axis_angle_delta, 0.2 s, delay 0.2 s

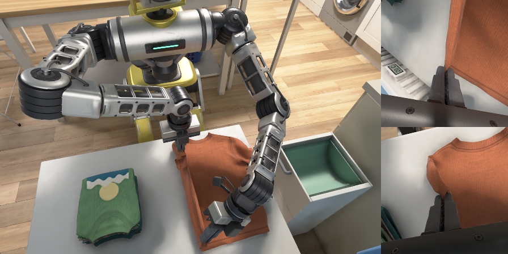R 306 -3 794, 0 0 -100, -3 100 0, 3. L 580 5 750, 21 -61 -76, 7 79 -61, 3. Base. Camera 727 -79 1439, -60 15 -79, 24 97 1

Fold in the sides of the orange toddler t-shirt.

right position: 0.0 2.8 -0.7; rotation: -0.01 -0.05 1.00 14.4; gripper: 0.0
left position: 0.0 0.9 -0.3; rotation: -0.99 0.10 -0.14 7.0; gripper: 0.0
base: 0.0 0.0 0.0
